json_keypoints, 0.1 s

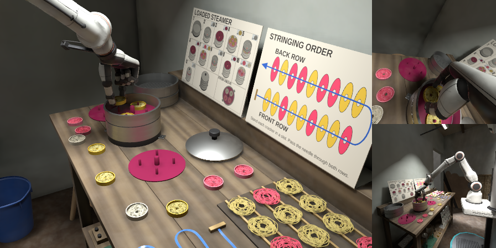R 673 122 141, 0 0 -100, 85 53 0, 32, tips 22 31 177, 21 103 178, 9 64 89, -14 61 80, -31 59 72. Base. Camera 97 -898 613, 59 67 -45, 75 -66 -1
{"arm": {"points": [673.5, 121.5, 260.7, 651.1, 108.0, 140.7, 694.8, 135.6, 140.6], "thumb": [21.5, 30.7, 176.8], "index": [21.2, 103.1, 178.2], "middle": [9.1, 64.3, 88.8], "ring": [-14.2, 61.2, 79.8], "little": [-31.1, 59.0, 72.3]}, "base": [0.0, 0.0, 0.000]}

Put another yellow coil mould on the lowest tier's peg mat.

{"arm": {"points": [673.2, 121.2, 250.3, 657.5, 111.6, 130.3, 688.2, 131.2, 130.2], "thumb": [22.0, 43.0, 174.5], "index": [22.5, 91.1, 176.2], "middle": [9.1, 64.3, 88.7], "ring": [-14.6, 60.8, 79.8], "little": [-30.4, 58.6, 72.8]}, "base": [0.1, 0.2, 0.000]}
